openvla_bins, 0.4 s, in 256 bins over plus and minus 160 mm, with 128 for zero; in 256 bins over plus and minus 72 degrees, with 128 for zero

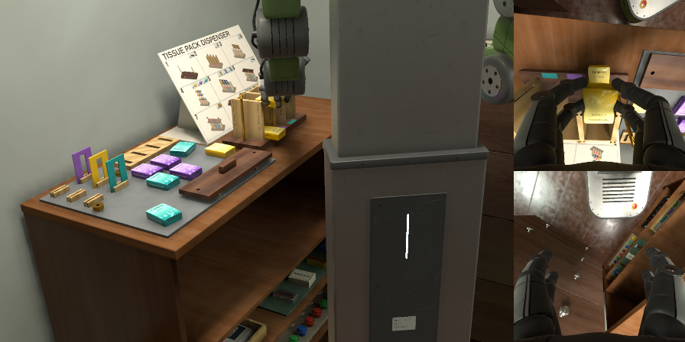R 404 -135 1515, 7 91 41, -100 7 0, 126, tips 18 -74 147, 18 74 147, -18 74 147, -18 -74 147. L 57 -202 1745, -2 89 45, -48 38 -79, 32, tips 18 24 146, 18 -24 146, -18 -26 147, -18 26 147. Base. Camera 672, -7 -91 -41

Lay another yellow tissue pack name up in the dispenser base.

128 128 128 128 128 128 255 128 128 128 128 128 128 128 128 128 128 128 128 130 168 147 128 128 128 64 128 128 128 128 128 128 128 128 128 128 128 128 128 128 128
